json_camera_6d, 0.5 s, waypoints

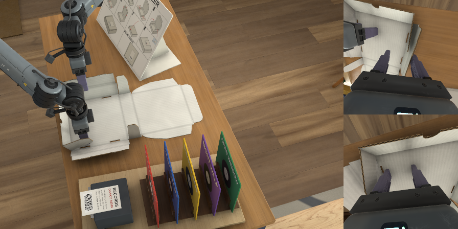R -308 68 1402, 0 60 80, -25 -78 58, 56. L -319 -115 1427, 5 74 67, -26 -63 73, 57. Base. Camera 1181, 1 -60 -80
{"right": {"position": [-0.308, 0.068, 1.402], "rotation": [-0.968, 0.198, -0.152, -0.249, -0.777, 0.578], "gripper": 0.056}, "left": {"position": [-0.319, -0.115, 1.427], "rotation": [-0.965, 0.210, -0.159, -0.258, -0.635, 0.728], "gripper": 0.057}, "base": [0.000, 0.000, 0.000]}

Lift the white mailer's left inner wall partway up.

{"right": {"position": [-0.310, 0.072, 1.410], "rotation": [-0.967, 0.202, -0.153, -0.253, -0.779, 0.573], "gripper": 0.056}, "left": {"position": [-0.324, -0.135, 1.441], "rotation": [-0.969, 0.193, -0.152, -0.246, -0.723, 0.646], "gripper": 0.056}, "base": [0.000, 0.000, 0.000]}
